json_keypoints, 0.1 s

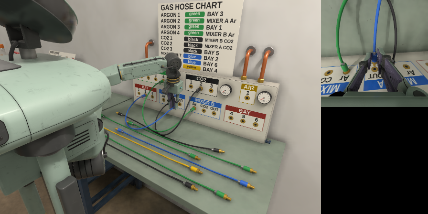R 797 61 100, 21 8 -97, 1 100 9, 15. Base. Camera -8 -458 519, 73 55 -41, 60 -80 -1
{"arm": {"points": [772.2, 51.3, 217.4, 797.1, 43.9, 98.9, 797.4, 78.4, 101.9]}, "base": [0.0, 0.0, 0.000]}

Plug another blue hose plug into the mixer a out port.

{"arm": {"points": [777.3, 50.5, 215.1, 803.2, 51.4, 97.5, 803.0, 71.3, 99.3]}, "base": [0.3, 0.1, 0.000]}
